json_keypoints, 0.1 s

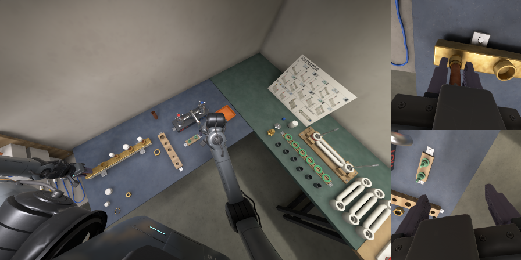R 462 33 231, 0 0 -100, 0 -100 0, 94. L 18 652 86, 0 0 -100, 81 -58 0, 28. Base. Head 22 69. Camera 212 21 944, 34 14 -93, 37 -93 0
{"right": {"points": [462.1, 32.7, 351.3, 462.2, 89.7, 231.4, 462.1, -24.3, 231.3]}, "left": {"points": [17.5, 652.9, 205.6, 37.4, 638.3, 85.7, -1.9, 666.5, 85.5]}, "base": [0.0, 0.0, 0.000], "head": [0.382, 1.199]}

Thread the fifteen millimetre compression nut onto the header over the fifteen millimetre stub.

{"right": {"points": [462.0, 32.9, 351.6, 462.0, 89.9, 231.6, 462.0, -24.1, 231.6]}, "left": {"points": [17.4, 653.3, 224.2, 39.3, 637.2, 104.3, -4.2, 668.6, 104.2]}, "head": [0.384, 1.199]}
